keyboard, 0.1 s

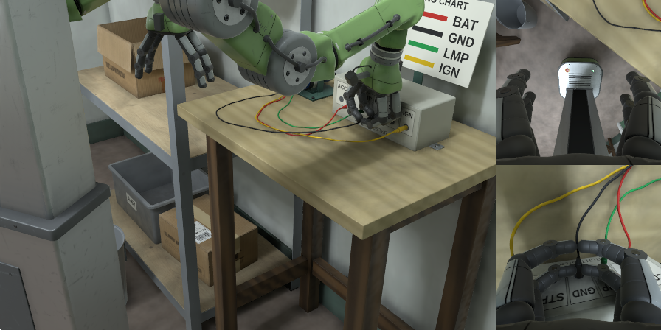R 246 488 1073, -11 98 16, -55 -20 81, 0, tips 19 -9 129, 18 7 129, -18 10 130, -18 -10 130. L -158 388 1103, 0 100 0, 92 0 -39, 126, tips 18 74 147, 18 -74 147, -18 -74 147, -18 74 147. Base. Camera 1376, -1 48 88, 100 1 0

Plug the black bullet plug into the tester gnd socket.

R> z18 index 0 1 -1 middle 0 1 0
